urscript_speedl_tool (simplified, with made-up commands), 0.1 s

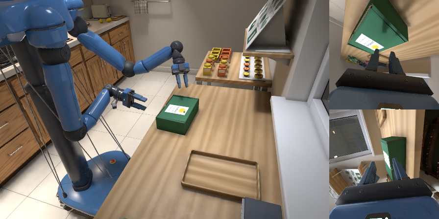R -150 611 967, 89 21 -40, -19 98 8, 47. L 71 562 1062, 12 79 -60, 98 0 19, 30. Base. Camera 728, -3 56 83, 100 6 0

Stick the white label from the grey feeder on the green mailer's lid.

halt
